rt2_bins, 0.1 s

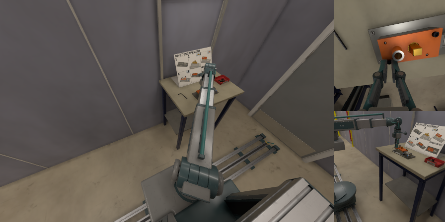R 566 -455 914, 0 0 -100, -14 -99 0, 9. Base. Camera 24 137 1558, 58 -27 -77, -43 -90 0

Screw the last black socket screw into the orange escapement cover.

0 129 129 128 128 128 87 239 128 128 128
